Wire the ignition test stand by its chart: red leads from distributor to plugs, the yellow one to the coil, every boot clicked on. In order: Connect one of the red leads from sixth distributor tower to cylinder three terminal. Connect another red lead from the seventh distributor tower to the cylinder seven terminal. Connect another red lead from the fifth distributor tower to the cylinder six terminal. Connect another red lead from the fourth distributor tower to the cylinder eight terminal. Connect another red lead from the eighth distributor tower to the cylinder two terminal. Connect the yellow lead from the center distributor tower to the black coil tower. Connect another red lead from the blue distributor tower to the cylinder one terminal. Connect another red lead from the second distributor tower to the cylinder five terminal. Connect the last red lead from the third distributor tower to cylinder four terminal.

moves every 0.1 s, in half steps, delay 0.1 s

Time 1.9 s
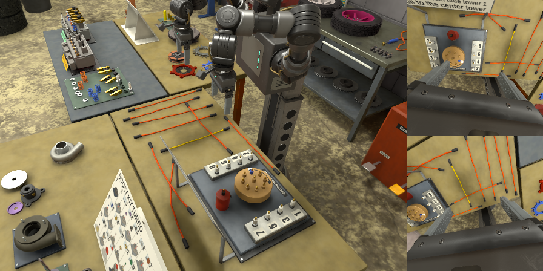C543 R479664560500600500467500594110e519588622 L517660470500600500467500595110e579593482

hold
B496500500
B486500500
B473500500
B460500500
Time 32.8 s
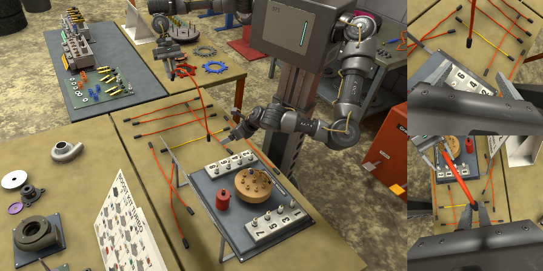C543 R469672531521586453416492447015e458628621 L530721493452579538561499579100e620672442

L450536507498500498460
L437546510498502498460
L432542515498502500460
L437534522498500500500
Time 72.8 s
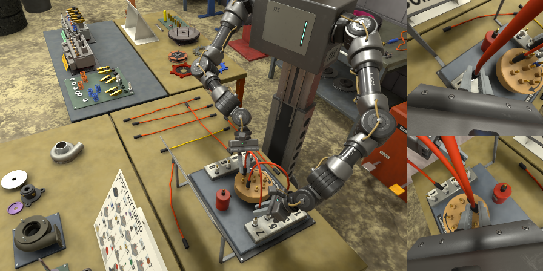C543 R543727445506574433400500491015e504673547 L549732406437574526540502591015e634651427

R500524500 L502524500
R500522502 L502522500
R500520502 L500520502
R500520502 L498518502
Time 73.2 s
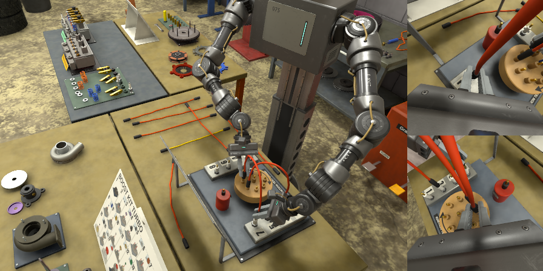C543 R544732445506575434400500491015e505673547 L550737405437573526540502591015e631653428

R498522500 L500520500
R500524500 L500526500
R500530500 L504534499
R500534500 L504534499
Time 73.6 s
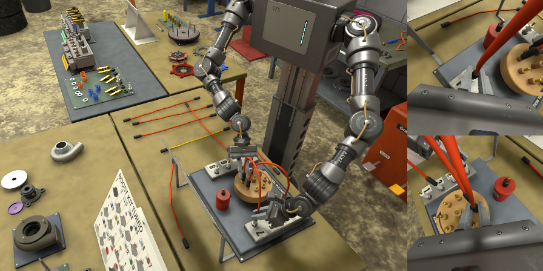C543 R543734445506573432400500491015e506674547 L549740406436573526540503591015e628655430

R500534500 L506532499502500498500
hold
hold
hold
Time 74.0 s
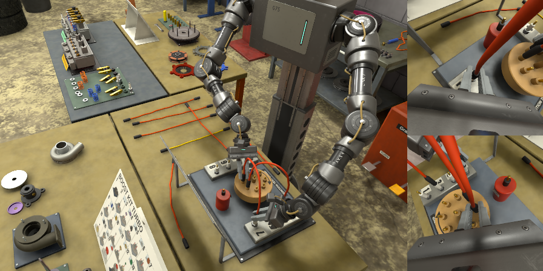C543 R543735445506573432400500491015e507675548 L549741406436572526540503591015e626656431

R500512500 L506510499
R500498500 L506498499
R500496500 L506494499
hold
hold
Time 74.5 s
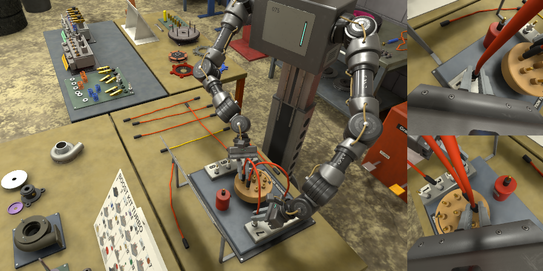C543 R543735445506575434400500491015e506675548 L549741406437573527541502591015e628656430

hold
hold
R500496500500500500510 L506494499500500500513
hold
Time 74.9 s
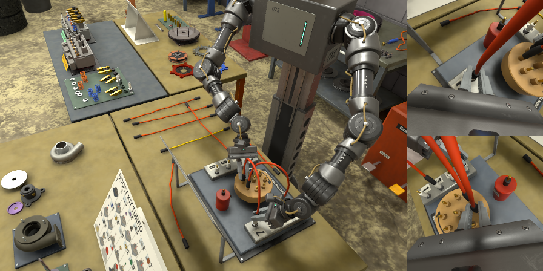C543 R543735445506575434400500491015e507675547 L549741406437573526540502591015e628656430

hold
hold
hold
hold
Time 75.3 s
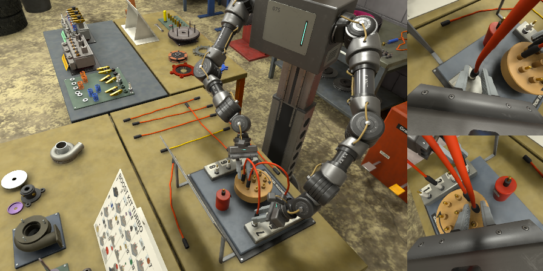C543 R543735445506575434400500491025e507675547 L550740405437573526540502591028e628656430

hold
hold
L498500502
L498500502
